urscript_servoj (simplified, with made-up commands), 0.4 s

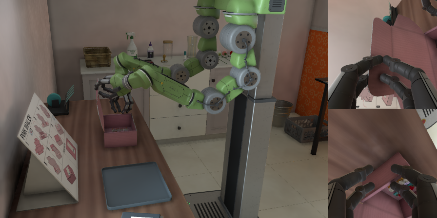R joints 0 -7 57 60 65 -134 -85, 529 -132 884, 8 26 -96, -77 63 11, 30, tips 18 -23 147, 18 23 146, -18 22 146, -18 -23 146. L joints 2 -18 61 77 69 -79 0, 619 50 1058, 67 -64 -37, -49 0 -87, 0, tips 19 7 146, 18 -6 146, -18 -20 149, -18 3 144. Torso joints 711. Base. Camera 621 1380 1475, -19 -91 -36, -98 20 2
right: servoj([-0.0034, -0.1212, 1.0014, 1.0551, 1.1386, -2.3422, -1.4774])
right: rq_move(194)
right: set_thumb([0.018, -0.023, 0.147])
right: set_index([0.018, 0.023, 0.146])
right: set_middle([-0.018, 0.022, 0.146])
right: set_ring([-0.018, -0.023, 0.146])
left: servoj([0.0345, -0.3224, 1.0563, 1.3393, 1.1969, -1.3874, -0.0077])
left: rq_move(255)
left: set_thumb([0.019, 0.007, 0.146])
left: set_index([0.018, -0.006, 0.146])
left: set_middle([-0.018, -0.020, 0.149])
left: set_ring([-0.018, 0.003, 0.144])
set_torso([0.711])
set_base([0.000, 0.000, 0.0000])

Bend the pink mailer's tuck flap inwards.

right: servoj([-0.0093, -0.1176, 0.9898, 1.0538, 1.1220, -2.3349, -1.4797])
right: set_thumb([0.018, -0.023, 0.146])
right: set_middle([-0.018, 0.026, 0.148])
left: servoj([0.0386, -0.3599, 0.6810, 1.5028, 1.5036, -0.9141, -0.9052])
left: set_thumb([0.019, 0.004, 0.146])
left: set_index([0.018, -0.002, 0.145])
left: set_middle([-0.018, -0.004, 0.145])
left: set_ring([-0.018, 0.003, 0.145])
set_base([0.000, 0.000, -0.0003])
